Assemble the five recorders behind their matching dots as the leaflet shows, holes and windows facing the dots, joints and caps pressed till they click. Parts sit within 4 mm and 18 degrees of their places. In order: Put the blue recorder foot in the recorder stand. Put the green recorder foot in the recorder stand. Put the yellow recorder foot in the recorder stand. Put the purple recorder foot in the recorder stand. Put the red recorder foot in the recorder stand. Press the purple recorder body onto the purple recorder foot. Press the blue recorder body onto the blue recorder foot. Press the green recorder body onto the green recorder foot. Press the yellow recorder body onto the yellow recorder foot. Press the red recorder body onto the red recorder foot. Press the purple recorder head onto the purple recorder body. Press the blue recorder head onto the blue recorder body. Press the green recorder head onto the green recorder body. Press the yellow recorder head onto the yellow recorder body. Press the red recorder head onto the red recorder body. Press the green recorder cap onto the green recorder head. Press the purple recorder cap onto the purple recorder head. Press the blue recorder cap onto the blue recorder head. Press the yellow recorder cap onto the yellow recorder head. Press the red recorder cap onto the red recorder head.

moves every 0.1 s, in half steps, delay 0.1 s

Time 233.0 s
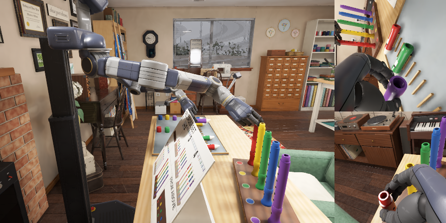C516 R592568443573567511512503401016t514530625i524560625m507562624r490543556l478542551e488516423 L542598541557582495499507600022t515472624i524435625m506435626r490457556l478458551e446557603

R496514501500500497500t502530488m498484493
R497516500
R497520500
R499524501
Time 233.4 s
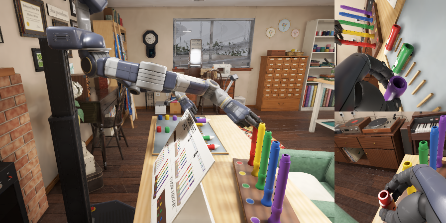C516 R591568443575565510512502401016t515530624i525560625m505562624r490543556l478542551e487518422 L542598542557582495499507600022t515472624i524435625m506435626r490457556l478458551e446557603

R500526503
hold
Rt502530487i497488495m500486494
R497516503
R497506503
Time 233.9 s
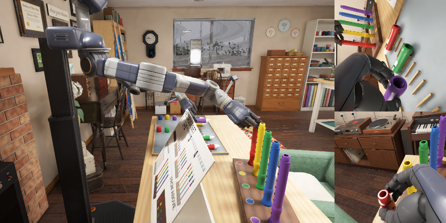C516 R591569443576565510512501401015t517531624i525561625m505562624r490543556l478542551e487519423 L542598542557582495499507600022t515472624i524435625m506435626r490457556l478458551e446557603

R497500503e501492501
R497494503e501492501
R496490501e500494500
R496488501e501494501
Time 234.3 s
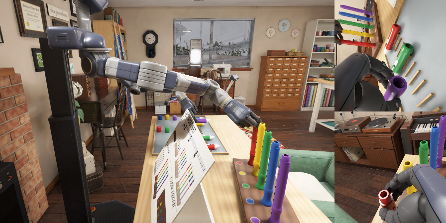C516 R591568443575566511512502401016t516531624i524561625m506563624r490543556l478542551e487517422 L542598541557582495499507600022t515472624i524435625m506435626r490457556l478458551e446557603

Lt501485496m500510496
hold
R497496503
hold
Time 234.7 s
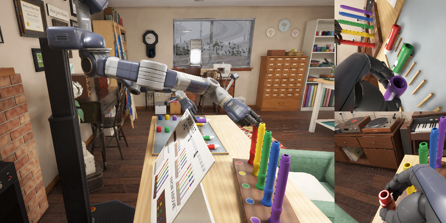C516 R591567443575566511512502401016t515531624i524561625m505563624r490543556l478542551e487516422 L542598541557582495499507600022t515472624i524435625m507435626r490457556l478458551e446557603

Rt503523492i498490497m500489496 L499498499
R496502501t501508498i499497499m500496499 L499486487504502496500
R496506501t500499500i500501500m500501500 L502474473509506492500
Rt500498500i500502500m500502500 L505474453517510486500
R497498500t500498500i500503500m500503500 L510480438526512478500
